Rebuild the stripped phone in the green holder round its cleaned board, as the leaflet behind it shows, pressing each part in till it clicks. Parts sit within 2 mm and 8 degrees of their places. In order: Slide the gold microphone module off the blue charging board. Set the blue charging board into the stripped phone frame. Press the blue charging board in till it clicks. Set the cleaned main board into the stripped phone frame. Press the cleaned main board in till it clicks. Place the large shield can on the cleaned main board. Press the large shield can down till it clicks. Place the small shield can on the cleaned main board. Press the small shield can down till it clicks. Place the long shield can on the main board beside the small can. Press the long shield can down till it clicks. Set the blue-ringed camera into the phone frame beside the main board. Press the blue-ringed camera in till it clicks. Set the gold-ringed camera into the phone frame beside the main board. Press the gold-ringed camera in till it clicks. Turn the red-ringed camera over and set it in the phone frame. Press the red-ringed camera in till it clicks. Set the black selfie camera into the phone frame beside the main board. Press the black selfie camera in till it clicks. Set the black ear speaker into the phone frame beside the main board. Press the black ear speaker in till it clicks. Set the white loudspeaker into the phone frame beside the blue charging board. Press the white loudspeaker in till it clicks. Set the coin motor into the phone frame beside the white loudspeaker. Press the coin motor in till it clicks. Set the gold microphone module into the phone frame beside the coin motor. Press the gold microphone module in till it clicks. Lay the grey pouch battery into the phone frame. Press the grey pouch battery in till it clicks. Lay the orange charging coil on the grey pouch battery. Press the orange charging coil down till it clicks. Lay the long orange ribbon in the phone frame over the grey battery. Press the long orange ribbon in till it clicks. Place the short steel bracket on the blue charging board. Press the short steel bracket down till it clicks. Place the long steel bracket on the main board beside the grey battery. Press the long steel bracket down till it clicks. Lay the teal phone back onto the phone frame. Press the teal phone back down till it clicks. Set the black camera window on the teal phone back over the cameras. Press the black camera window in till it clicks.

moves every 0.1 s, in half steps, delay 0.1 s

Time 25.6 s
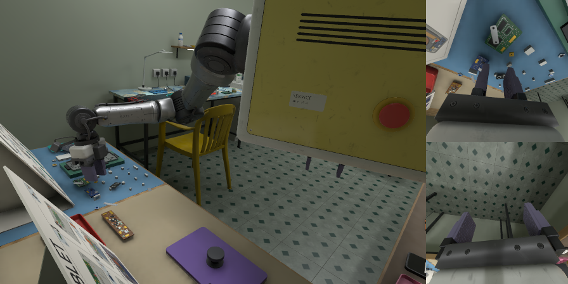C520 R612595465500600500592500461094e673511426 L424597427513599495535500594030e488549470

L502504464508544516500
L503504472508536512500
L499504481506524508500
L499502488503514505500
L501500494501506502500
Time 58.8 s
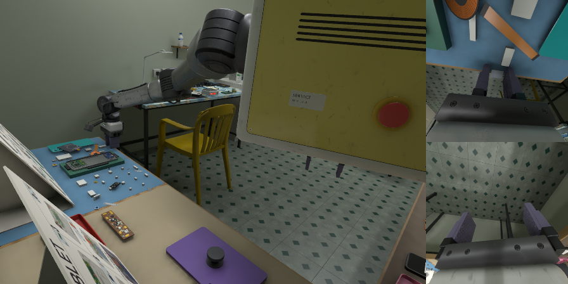C520 R612595465500600500592500461094e673511426 L406606509500600500428500569029e475530477

L516498520
L520498525e508490509
L519498521
L511502512
L503506505
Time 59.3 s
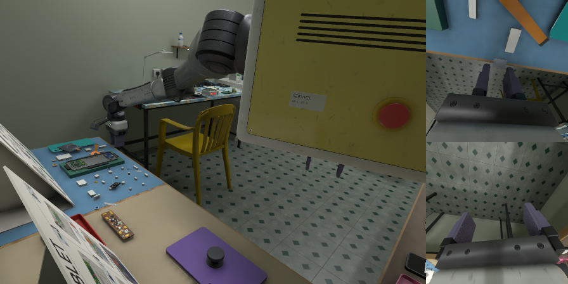C520 R612595465500600500592500461094e673511426 L411606514500600500428500569029e477529478

hold
L500504500
hold
L500502500500500500490
hold
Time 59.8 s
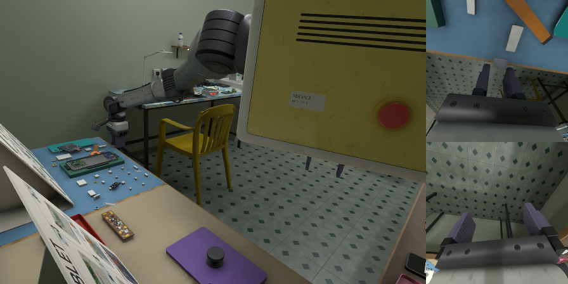C520 R612595465500600500592500461094e673511426 L411607514500600500428500569029e477530478

hold
hold
hold
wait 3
L500484500
L498466494
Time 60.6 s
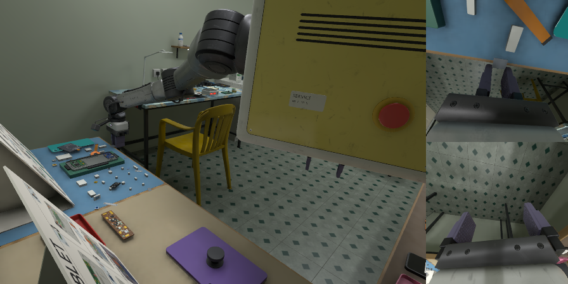C520 R612595465500600500592500461094e673511426 L410606514500600500428500569021e477529478

L494454470
L490454442
L485464421
L483476410
L482486406e502490503
